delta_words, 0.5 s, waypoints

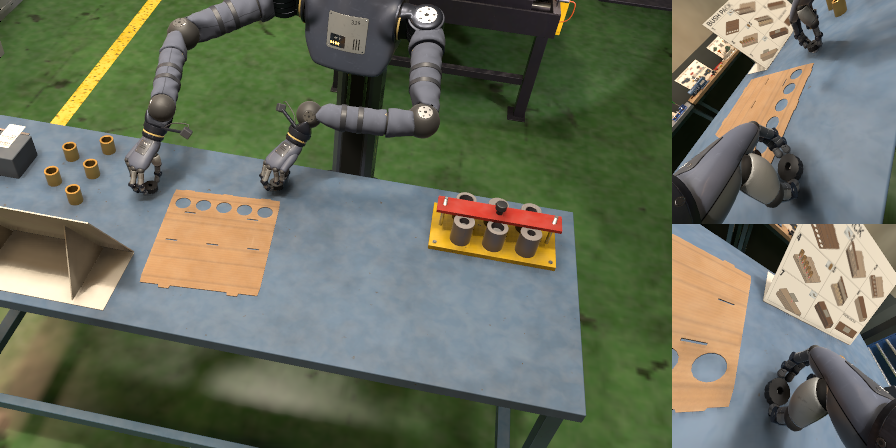R -455 1343 1418, 1 100 0, -55 0 -84, 41, tips 15 19 125, 24 74 125, 6 75 125, -10 40 66, -21 39 59. L -100 1342 1452, -1 100 -1, 74 1 68, 40, tips 15 -19 124, 24 -74 125, 6 -75 125, -10 -40 66, -22 -39 60. Base. Camera 1371, 4 72 69, 100 -5 0

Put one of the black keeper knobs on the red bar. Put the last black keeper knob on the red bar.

R right 1 down 9 tipaway 0 close 23t503533490i499483496m499483495r500500497l500500497 L down 9 tipright 1 close 22t503468490i498514497m500515497r500500497l501500497 B500500500
